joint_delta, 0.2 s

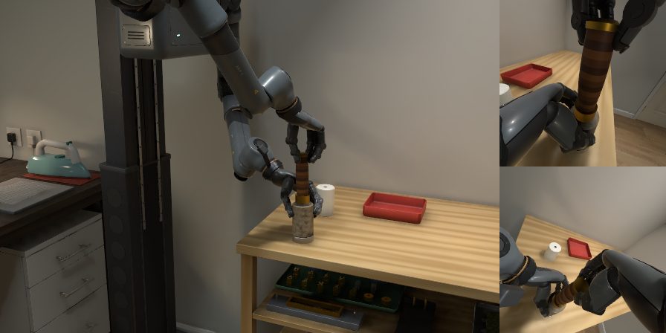R joints 86 48 -125 107 3 -11 87, 470 -6 232, 1 0 -100, 45 89 1, 18, tips 15 28 123, 25 65 125, 6 60 124, -13 55 121. L joints -2 12 -53 72 -62 -40 153, 473 -6 82, 45 -54 -71, -76 -65 0, 46, tips 16 -16 123, 26 -77 125, 6 -80 124, -15 -74 121. Torso joints 913. Base. Camera 1063 -1261 601, -50 82 -28, 86 52 0

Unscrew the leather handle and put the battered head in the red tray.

R534454468384449758393485t508541480i497469487m500484493r500500500 L503499502496505503499485t507453482i499526493m500515496r499505499 T499 B500500500
